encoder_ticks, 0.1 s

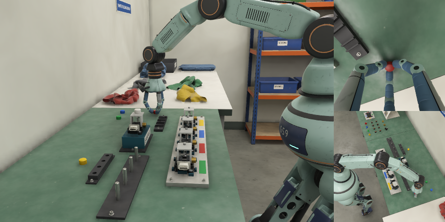R joints 44 61 61 7 52 27, 444 -454 16, 0 1 -100, 27 -96 -1, 16, tips 0 -15 146, 14 8 146, -14 9 146. Torso joints 278. Base. Camera 576 793 364, -14 -95 -27, -99 15 -2
2546,2746,2747,2127,2642,2352,16,0,-15,146,14,8,146,-14,9,146,278,0,0,2048

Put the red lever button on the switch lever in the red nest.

2542,2705,2783,2126,2646,2356,1,0,-4,140,-1,-1,138,1,0,137,278,0,0,2048
